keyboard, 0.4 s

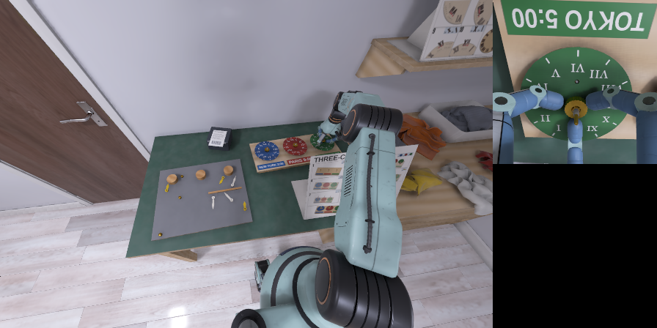R 426 686 622, 0 100 0, -96 0 29, 30, tips 0 -23 133, 20 11 133, -19 11 132. Base. Head -7 56. Camera 733, 0 83 56, 100 0 0

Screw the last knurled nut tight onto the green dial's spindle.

> e4 x11 thumb 0 7 0 index -2 -1 -1 middle 6 -3 0
